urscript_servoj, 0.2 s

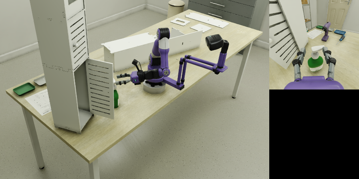R joints -53 20 142 81 17 75, 284 -35 179, 62 -75 -24, -77 -64 0, 52. Camera 1178 879 1043, -61 -54 -59, -68 74 2
servoj([-0.9263, 0.3432, 2.4749, 1.4070, 0.2952, 1.3024])
rq_move(94)

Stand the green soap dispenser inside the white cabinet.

servoj([-0.9105, 0.4505, 2.4883, 1.3689, 0.2589, 1.4214])
